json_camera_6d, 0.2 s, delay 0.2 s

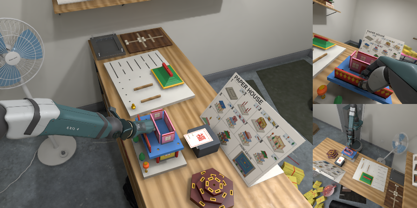R -52 113 957, -5 34 94, 97 -19 12, 3, tips 15 38 125, 24 54 126, 7 56 125. Base. Camera 928, 1 -70 -72
{"arm": {"position": [-0.052, 0.113, 0.957], "rotation": [-0.225, -0.920, 0.322, 0.973, -0.195, 0.122], "gripper": 0.003, "thumb": [0.015, 0.038, 0.125], "index": [0.024, 0.054, 0.126], "middle": [0.007, 0.056, 0.125]}, "base": [0.000, 0.000, 0.000]}

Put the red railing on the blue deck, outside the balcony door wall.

{"arm": {"position": [-0.053, 0.118, 0.963], "rotation": [-0.226, -0.920, 0.320, 0.973, -0.196, 0.124], "gripper": 0.000, "thumb": [0.016, 0.040, 0.124], "index": [0.024, 0.053, 0.126], "middle": [0.007, 0.055, 0.125]}, "base": [0.000, 0.000, 0.000]}
